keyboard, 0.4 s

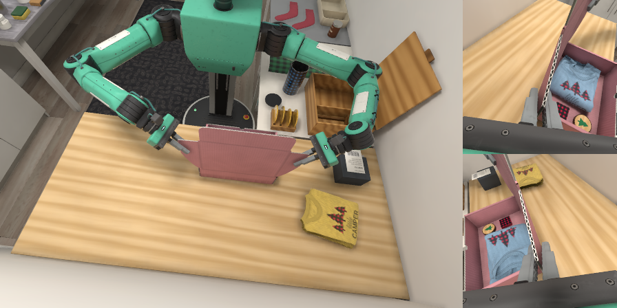R -107 667 358, 75 58 -32, -39 1 -92, 8. L 275 669 323, -79 58 -19, -25 -1 97, 8. Base. Camera 888, 6 89 46, 100 -7 0

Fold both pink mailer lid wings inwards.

R> d6 f1 w10 e12 L> a3 r1 w10 q12
